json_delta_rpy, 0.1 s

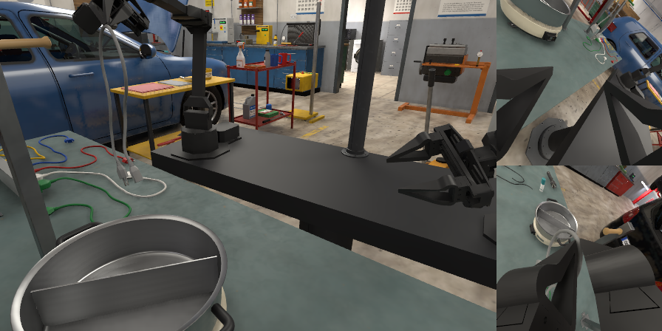R 467 -271 426, 65 60 -47, 68 -18 71, 5. L 286 215 188, 41 -86 -31, -77 -51 38, 66. Camera 818 285 419, -74 -53 -41, -58 82 -1

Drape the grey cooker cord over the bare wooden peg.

{"right": {"position": {"x": 11.0, "y": 2.9, "z": -0.1}, "rotation": {"roll": -0.1, "pitch": 0.6, "yaw": -0.1}, "grip": 0.01}}
